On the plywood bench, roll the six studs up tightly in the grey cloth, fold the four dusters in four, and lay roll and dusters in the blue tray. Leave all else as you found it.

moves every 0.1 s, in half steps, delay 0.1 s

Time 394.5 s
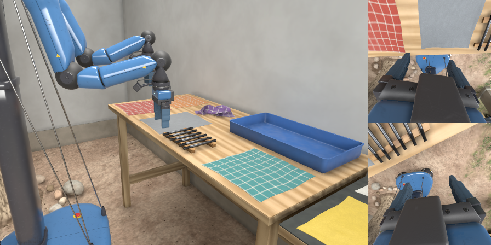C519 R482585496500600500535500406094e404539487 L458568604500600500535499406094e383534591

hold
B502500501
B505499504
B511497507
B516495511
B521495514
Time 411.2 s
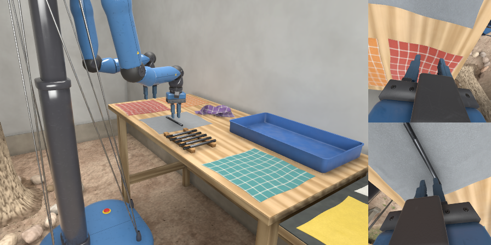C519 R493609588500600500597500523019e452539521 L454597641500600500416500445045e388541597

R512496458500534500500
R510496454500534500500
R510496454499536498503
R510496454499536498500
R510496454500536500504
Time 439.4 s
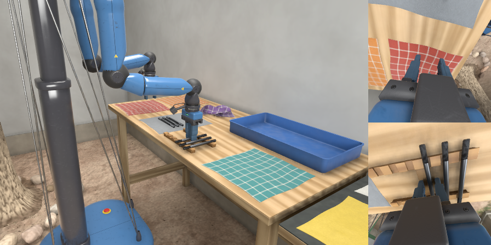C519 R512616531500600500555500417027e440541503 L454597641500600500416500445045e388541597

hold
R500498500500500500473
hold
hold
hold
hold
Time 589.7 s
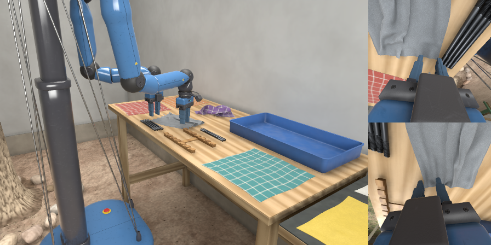C519 R505612576500600500552500586031e453548516 L464612607500600500431500428032e385549595

R498516501 L501518497500502500500
R498520501 L501518497
R500520500 L501518497
R499518498 L501516497
R500514500 L499514498
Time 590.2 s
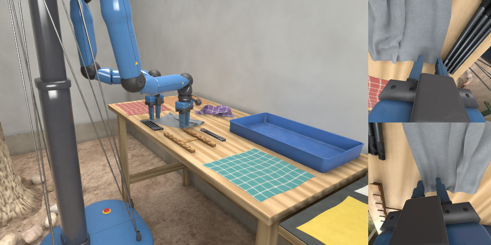C519 R505617576500600500552500586031e453548517 L464618606500600500430500428032e385549595

R498512501 L499510498
R498506501 L500506500500500500497
L500502500500500500496
L500502500500500500508
hold
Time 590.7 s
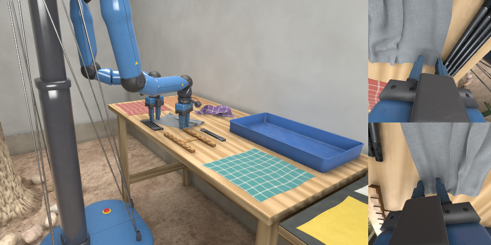C519 R504619576500600500552500586031e453548517 L464619606500600500430500428032e386549595

L500502500500500500503
hold
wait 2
R503502501500500500494 L501502502500500500492
R503502503500500500490 L502502504500500500490
R504502505 L502502505
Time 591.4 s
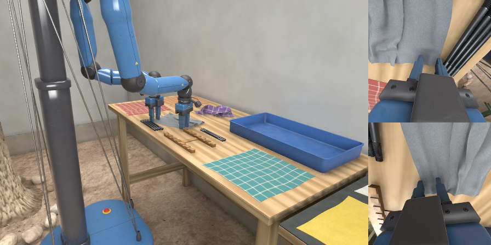C519 R504619576500600500552500586031e453548517 L464619606500600500430500428032e386549595

R503502507500500500490 L504502505
R503502507500500500490 L504502505500500500490
R504502505500500500490 L504502505
R504502505 L504502505500500500497
R505502507500500500490 L504502505500500500493
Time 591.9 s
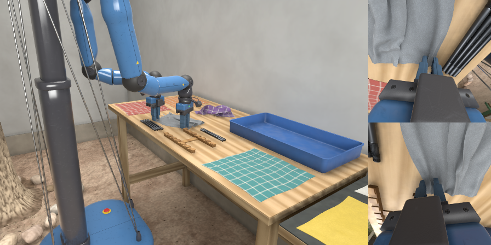C519 R505619578500600500552500586021e454547518 L465619607500600500430500428013e387549595

R506502508500500500492 L505502507500500500495
R506502508500500500494 L505502507
L502502505500500500495
hold
R501502502
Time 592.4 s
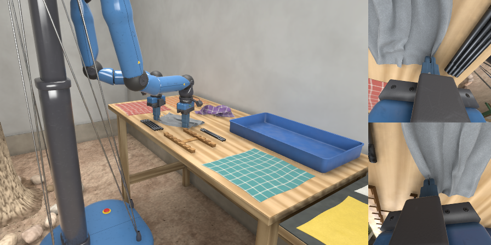C519 R506619579500600500552500586002e455547520 L466619608500600500430500428002e388549595

hold
hold
R501494502500502500500 L502496504
R502486504501504497500 L504486509502500499500
R502476505501506497500 L507476512502502499500
R502470504501508497500 L508468514501504497500
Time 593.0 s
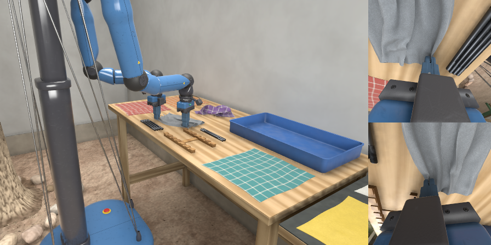C519 R506617580501600500553500585002e455547519 L467617609501600501430501429002e388549595

R502464505503508497500 L511462515503504497500
R502460505505508496500 L512460517505504496500
R503458507505510496500 L512458519505504496500
R504456509503510497500 L512456519503504497500
R506456508502510495500 L515456520502504495500
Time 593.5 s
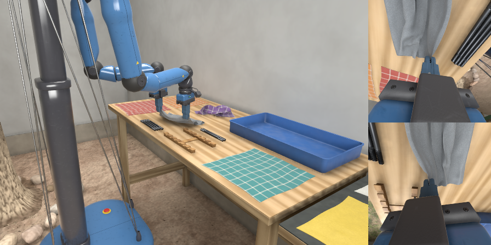C519 R507606581504600503560495580002e454548518 L470606614504600503427505431002e389549596

R506456508504510494500 L515458520504504494500
R505458507505508496500 L514458518504504494500
R506458508504508494500 L516456517506504493500
R508456509506510493500 L519454518508504492500
R511452510508510492500 L521452519508506492500
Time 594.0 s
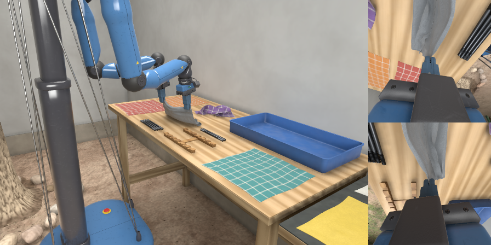C519 R509594584510599506567488574002e453548518 L474594619511599507425513435002e391549596

R513450510509510490500 L521450519507506490500
R512450512508508488500 L520450520508506488500
R512450512509508490500 L522448521510504487500
R515448513510510489500 L522448521510504489500
R517448514510510489500 L524448520509506490500
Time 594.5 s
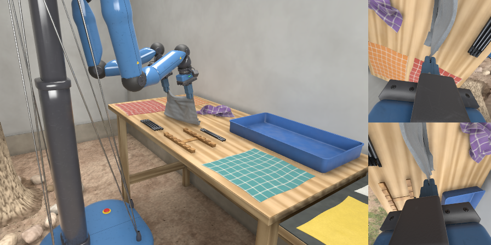C519 R512580587521597513571476566002e453547519 L480580625521597514424525440002e394549597

R517450514510508489500 L524450520509506490500
R516450512509506490500 L524452520509504490500
R516452512509506490500 L524452520509502490500
R515454513509506492500 L523454518509502490500
R515456513508506492500 L522454516507504490500
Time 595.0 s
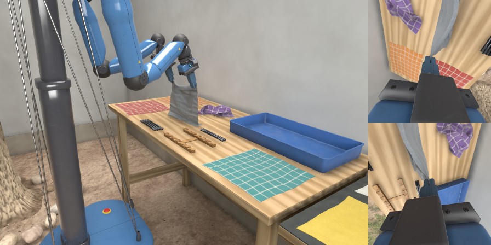C519 R517567590531593520573463558002e455547521 L487566630531593521425537446002e399548599

R518456512506504493500 L522456516506504493500
R518458512507504495500 L525458517506502493500
R521458513507504495500 L525458517506500493500
R522456515504502494500 L525456517506500493500
R522454516504502494500 L525454517505502496500
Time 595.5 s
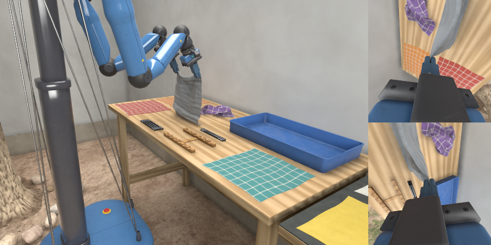C519 R521556594537590524573456552002e458545525 L493556635537589524426545449002e406546601

R522456516507504495500 L525454517505502496500
R522458515507504495500 L525458517504502494500
R522460515504502494500 L525460517504502494500
R522462515504502494500 L524462516504500494500
R521464513505502496500 L522464515505500496500
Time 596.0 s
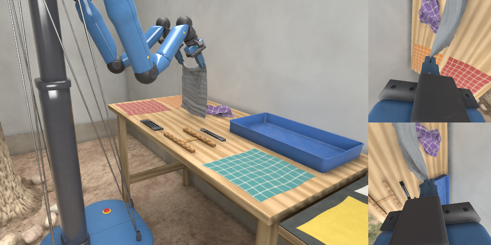C519 R528543598543586528571449548002e464542532 L501543640543586528428551453002e416543605

R517468510 L518468512505502496500
R516472511503502497500 L517472510
R513478510 L515478509501500497500
R510484507 L510484507501500497500
R505490502502500499500 L503490503
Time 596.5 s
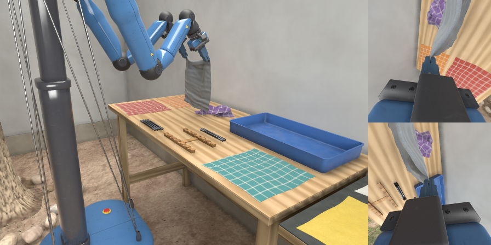C519 R533535601545584529571446546002e468539537 L505535643545584530429554454002e422540607

hold
hold
L500500500
hold
hold
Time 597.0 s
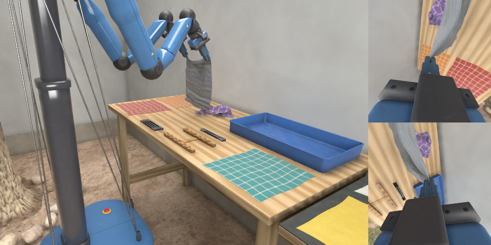C519 R533535601546584530571445545002e469538537 L506535643546584530430555455002e423539607

R507500506 L507500506
R516500511 L515500509
R521500513 L521500513502500499500
R524502516501500497500 L524500516501500497500
R528502518 L528500518501500497500
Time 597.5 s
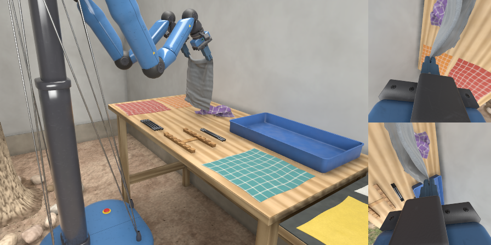C519 R537535604546584530570445545002e471537539 L509535646546583530430555455002e425538608

R528502518 L530500518
R528502518 L530502518
R530502518501500497500 L528502518501500497500
R530502518 L528502518
R524502516502500499500 L525502517
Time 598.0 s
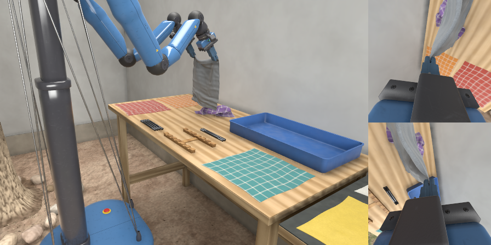C519 R545536609547583530569444545002e474534542 L518535651547583531431556455002e429535611

R522502515 L522504515502500499500
R518504512 L518504512
R513504510501500497500 L512504508501500497500
R507506506 L507504506
R501508502 L501508502
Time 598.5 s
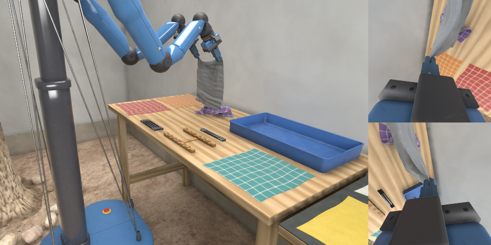C519 R550537613548582531569443545002e477532544 L523537654548582531431557455002e432533612

R497510497 L499510498
R494516496499500503500 L496516495501500502500
R494520496 L493520494499500503500
R493524494 L491524495
R491526495499500503500 L491526495499500503500
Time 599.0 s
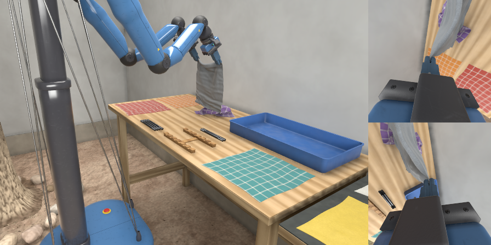C519 R549542612547583530570444545002e476533543 L522541654547583531431556455002e431534612

R490526493 L491526495499500503500
R490526493499500503500 L490526493499500503500
R487526490497500503500 L488526492497500503500
R484528489497500503500 L483528490497500503500
R479528487497500503500 L479528487497500503500
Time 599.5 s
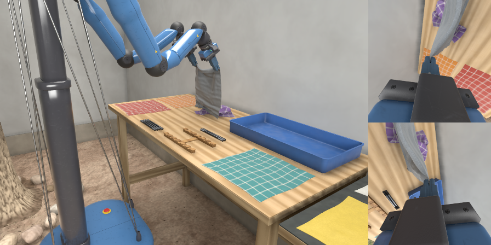C519 R546549610545585529571447546002e473536540 L519549652545584529429554454002e427536610

R474528485497500503500 L476528484497500503500
R472528482496500506500 L472530482496500506500
R469530479496500506500 L469530479496500506500
R466532478496500506500 L466530478496500506500
R466532478496500506500 L466532478496500506500
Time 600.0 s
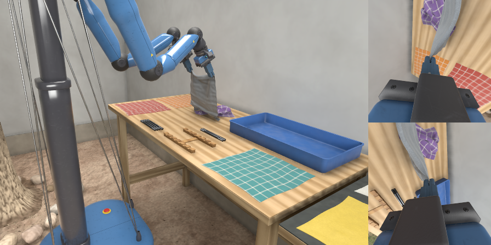C519 R539558605541587526573451547002e469539535 L512557647541587527427549452002e421540608

R465530476496500506500 L464532477494500507500
R463534475495500509500 L461534476495500509500
R462534477495500509500 L463534475497500508500
R464534477494500507500 L465534476496500506500
R464534477494500507500 L464534478494500507500
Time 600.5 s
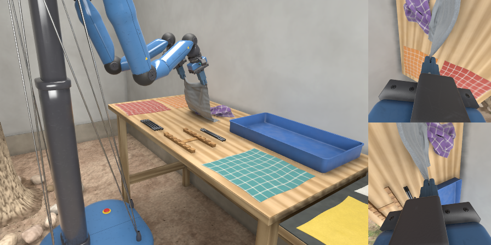C519 R529567599535591522577459549002e462543529 L502567641535591523424542451002e412544604

R466534478497500508500 L467534480494500507500
R467534480497500508500 L467534480495500509500
R469536479494500507500 L467536480495500509500
R467538480494500507500 L467536480494500507500
R467538480495500509500 L466538478494500507500
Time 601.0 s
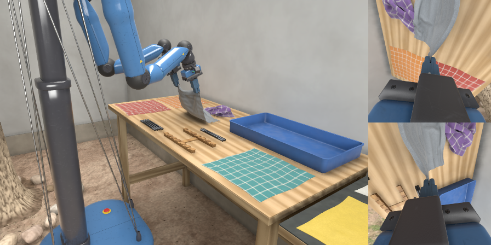C519 R520577593529594518579466551002e457546523 L492576635528594519421534449002e405547601

R466538478495500509500 L466540478495500509500
R466538478495500509500 L466540478495500509500
R466540478495500509500 L466540478495500509500
R466538478494500507500 L466538478495502509500
R467538480494500507500 L467538480494500507500
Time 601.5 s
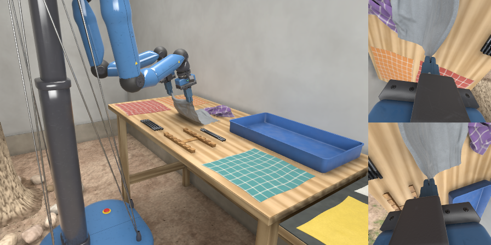C519 R510588587521597514581475552002e452548517 L483588629521597514419525447002e397548598

R467538480495500509500 L470536481494500507500
R470536481495500509500 L470536481495500509500
R472534482495500509500 L470536481495500509500
R472532482495500509500 L472534482494500507500
R473530483496500506500 L476528484494500507500
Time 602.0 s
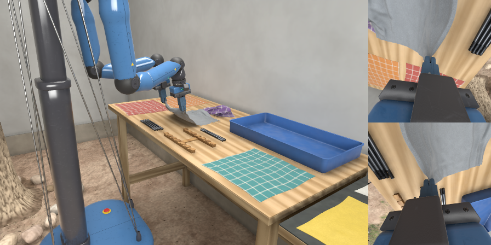C519 R502598581513599509583484553002e448549512 L475598623514599509417517446002e391549596

R476528484496500506500 L476528484496500506500
R478528484496500506500 L476528484496500506500
R478526485496500506500 L478526485496500506500
R477526486494500507500 L478526485494500507500
R478526485494500507500 L477526486495500509500
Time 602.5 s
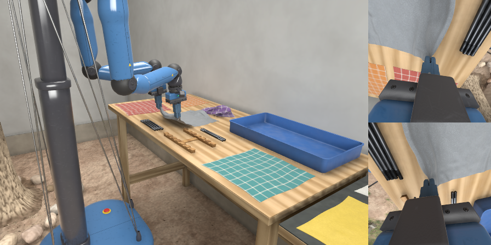C519 R495606577508600505584491554002e445549509 L468606619508600505417510446002e387549595

R478524485496500506500 L477524488497500508500
R479522487496500506500 L481522486496500506500
R482522488496500506500 L481522486495500504500
R484520489498500505500 L483520490497500503500
R484518489498500505500 L485518491497500503500
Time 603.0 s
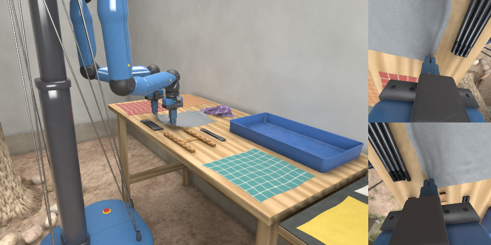C519 R490612574502600501584497554002e444549507 L463612616502600502416503446002e384549595

R488514492 L488516492497500503500
R490512493 L490512493499500503500
R491510495 L493510494
R494510496 L494510496
R495508498 L495508498
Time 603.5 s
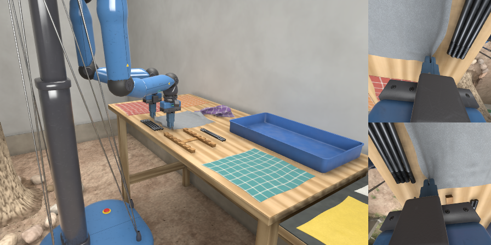C519 R487616572500600500584500554002e443549506 L460616614500600500416500445002e383549594

R495506498 L497506497
R497506499 L497504497
R499504498 L497504499
hold
hold
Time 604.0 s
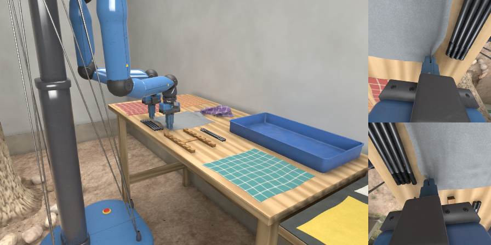C519 R486618571500600500584500554002e442549505 L459618613500600500416500445002e382549594

hold
hold
hold
R500502500
hold
hold
hold
R500500500500500500508 L500500500500500500510
L500500500500500500508
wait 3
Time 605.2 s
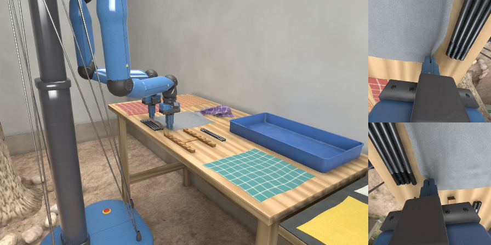C519 R486618571500600500584500554008e442549505 L459618613500600500416500445006e382549594

hold
R500498500500500500508 L500498500500500500508
hold
hold
hold
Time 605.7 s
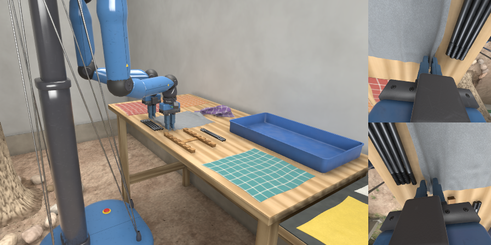C519 R486618571500600500584500554018e442549505 L459618613500600500416500445010e382549594

hold
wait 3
R500498500 L499498498
R500492500 L499492498
R500484500 L500484500
R499476498 L500476500
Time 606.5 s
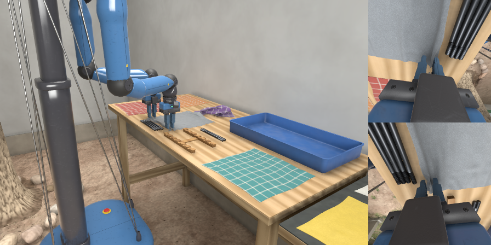C519 R486617571500600500584500554018e442549505 L459616613500600500416500445018e382549594

R499470498 L500470500
R500470500 L500468500
R500474500 L500470500
R500482500 L500474500
R497490499 L498480501
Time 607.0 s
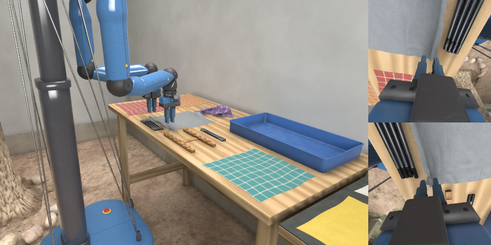C519 R486609571500600500584500554018e442549504 L459609613500600500416500446018e381549594

R496496495 L497486503
R491500489500500500495 L497488508
R485502485 L496488511
R480502480500500500491 L494490516500500500503
R479502477 L491490519
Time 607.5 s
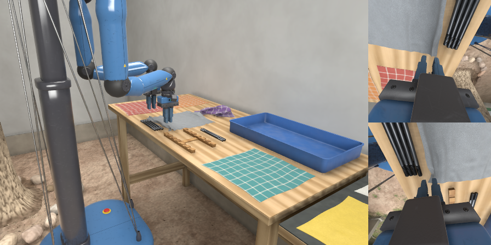C519 R484609568500600500584500554009e440549502 L458605615500600500416500446018e381549594

R476504476 L490490522500500500504
R474504474 L490490526
R476504476500500500492 L491492528
R480504478 L489492529
R481506482 L489492531500500500504
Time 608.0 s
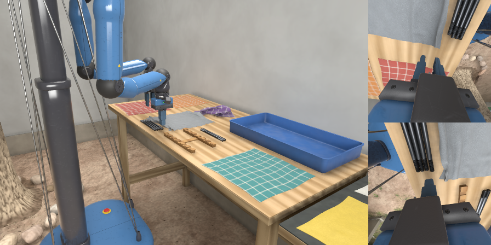C519 R477610562500600500584500554000e436549494 L456602622500600500416500446022e381549594

R485506487 L488492532
R492506491 L488492532
R494506496 L488494532
R496508500 L489494531501500502504
R496510500 L489496529
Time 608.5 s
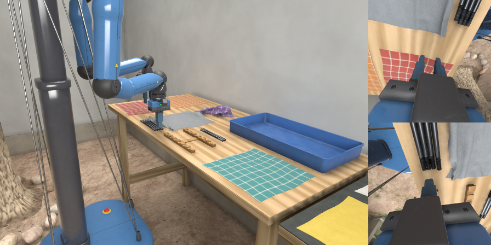C519 R474612559500600500584500554000e434548490 L452600631500600500416500446030e382549594

R496510502 L490496526
R496510502 L491496524
R498508501 L493496523
R498508501 L493498518
L495498513502500499503
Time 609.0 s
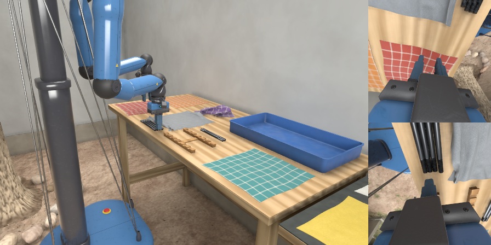C519 R473615559500600500584500554000e434548490 L450599638500600500416500446030e383549594

hold
R500500500 L498500501500500500500
hold
L500500500500500500503
hold
